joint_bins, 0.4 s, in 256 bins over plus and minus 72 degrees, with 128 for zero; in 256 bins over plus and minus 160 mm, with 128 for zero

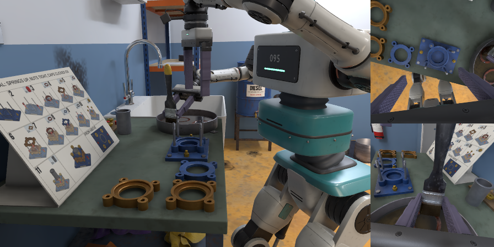R joints 115 124 -124 133 -63 38 -54, 380 -306 73, 68 60 -43, 67 -74 2, 50. L joints 117 2 -85 84 -63 98 -95, 367 -61 204, 0 0 -100, 0 -100 0, 128. Torso joints 304. Base. Camera 648 726 331, -28 -92 -27, -95 30 -2

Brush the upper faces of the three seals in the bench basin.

124 132 129 136 127 127 136 79 128 128 128 128 128 128 128 255 128 128 128 128
